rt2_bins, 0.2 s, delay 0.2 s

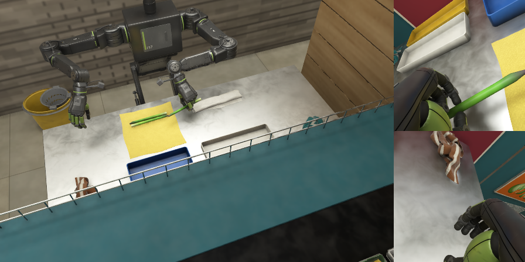R 434 -459 965, 1 -1 -100, 87 -49 1, 42, tips 15 18 125, 21 75 126, 4 75 125, -13 76 122, -27 78 109. L 476 35 919, 0 0 -100, -94 -35 0, 3, tips 18 -33 106, 19 -58 107, 7 -44 64, -10 -42 57, -22 -41 52. Base. Camera 1621 -279 2164, -61 19 -77, 33 94 -2

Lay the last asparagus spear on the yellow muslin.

0 128 128 128 128 128 128 144 128 128 128 128 128 128 128 128 128 128 128 128 128 128 128 126 98 126 129 129 114 254 128 128 128 128 128 128 128 128 128 128 128 128 128 128 128 128 128 128
